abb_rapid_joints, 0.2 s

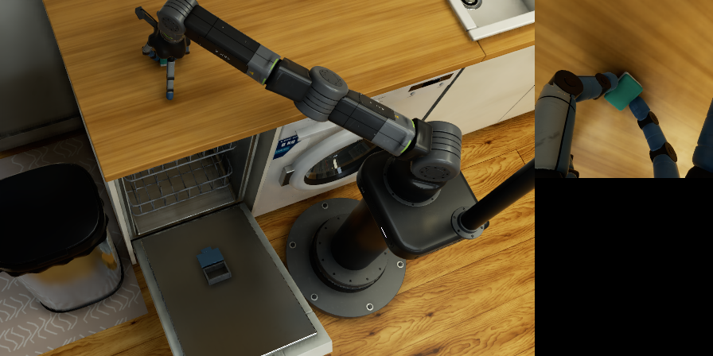R joints 33 71 -59 21 -130 -84 -39, 536 -514 931, 9 -23 -97, -97 20 -13, 23, tips 0 -19 147, 113 0 131, 0 20 146, -113 0 131. Camera 798 360 2298, -26 -31 -91, -91 39 13
MoveAbsJ [32.9,70.5,-58.9,21.1,-129.9,-84.4,-38.8], vmax, fine, tool0;
g_MoveTo 23.1;
Set_thumb [0.0,-19.4,146.6];
Set_index [112.7,0.0,130.8];
Set_middle [-0.2,19.6,146.4];
Set_ring [-112.6,0.0,131.0];

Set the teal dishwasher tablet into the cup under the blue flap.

MoveAbsJ [33.6,70.0,-59.0,19.5,-129.8,-85.9,-38.3], vmax, fine, tool0;
g_MoveTo 7.8;
Set_thumb [0.0,-15.5,144.8];
Set_index [106.7,0.0,135.8];
Set_middle [-0.3,14.1,143.8];
Set_ring [-108.6,0.0,134.0];
